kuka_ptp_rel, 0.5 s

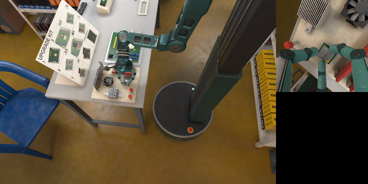R joints 2 4 88 62 -96 90, 393 138 41, -2 37 -93, 5 -93 -37, 32, tips 0 -18 149, 23 14 152, -23 14 152. Torso joints 823. Base. Camera 158 593 968, 15 -39 -91, -98 -18 -9

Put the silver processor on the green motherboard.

PTP_REL {A1 -0.01, A2 -0.04, A3 1.74, A4 0.17, A5 -0.79, A6 1.52}
GRIP(16.6)
